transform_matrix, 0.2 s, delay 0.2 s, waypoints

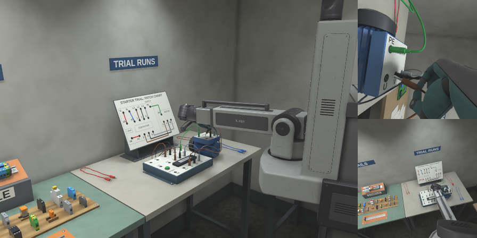R 481 -300 187, -74 -30 -60, 33 -94 8, 0, tips 18 40 103, 20 52 102, 7 33 76, -8 30 69, -17 31 62. Base. Camera -13 1204 667, 41 -87 -26, -91 -42 -1
matrix: 0.590 0.326 -0.739 0.481 0.139 -0.942 -0.305 -0.300 -0.795 0.077 -0.601 0.187; gripper: 0.000; thumb: 0.018 0.040 0.103; index: 0.020 0.052 0.102; middle: 0.007 0.033 0.076; ring: -0.008 0.030 0.069; little: -0.017 0.031 0.062
base: 0.000 0.000 0.000

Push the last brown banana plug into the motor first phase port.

matrix: 0.589 0.329 -0.738 0.473 0.142 -0.941 -0.306 -0.301 -0.795 0.075 -0.601 0.179; thumb: 0.018 0.043 0.102; index: 0.021 0.048 0.099; ring: -0.009 0.029 0.067; little: -0.016 0.031 0.063
